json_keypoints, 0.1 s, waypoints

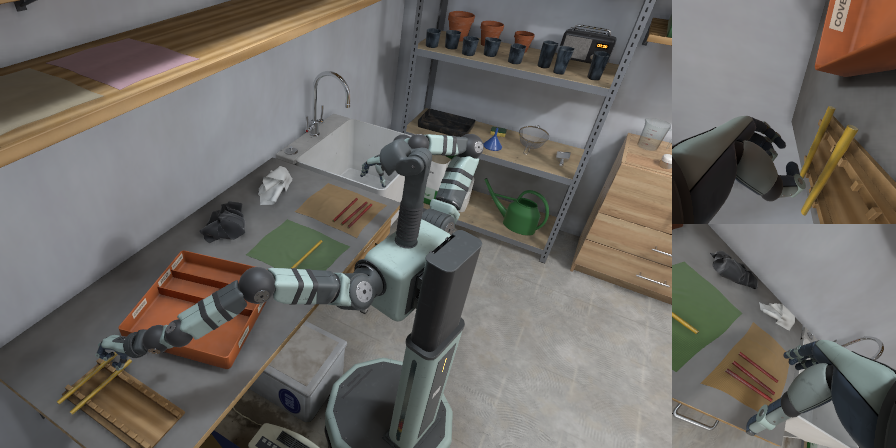R 361 -220 1105, 1 1 -100, 100 0 1, 81, tips 13 -10 103, 18 89 104, 3 90 105, -11 90 102. L 440 789 937, 18 53 -83, -92 -20 -33, 13, tips 14 -21 90, 15 -57 92, 6 -37 62, -8 -34 55. Base. Camera -506 944 2039, 52 -58 -62, -73 -68 3
{"right": {"points": [360.5, -221.6, 1224.7, 310.9, -220.4, 1104.4, 411.5, -220.4, 1105.0], "thumb": [12.5, -10.3, 103.3], "index": [17.7, 89.0, 104.3], "middle": [3.3, 89.6, 105.3], "ring": [-10.5, 89.9, 102.2]}, "left": {"points": [418.2, 725.8, 1037.0, 424.4, 785.9, 932.0, 455.2, 792.5, 942.9], "thumb": [14.2, -20.9, 90.4], "index": [14.5, -57.2, 91.8], "middle": [5.6, -36.6, 61.8], "ring": [-8.1, -34.0, 55.1]}, "base": [0.0, 0.0, 0.000]}

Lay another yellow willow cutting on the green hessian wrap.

{"right": {"points": [361.2, -220.4, 1224.7, 310.8, -220.6, 1104.7, 411.4, -220.6, 1104.7]}, "left": {"points": [416.6, 751.9, 1011.0, 423.3, 812.4, 906.3, 453.9, 818.9, 917.3], "thumb": [14.3, -20.7, 90.4], "index": [14.6, -57.3, 91.8], "middle": [5.7, -36.6, 61.1], "ring": [-8.2, -34.0, 54.7]}, "base": [-0.2, 0.7, 0.000]}
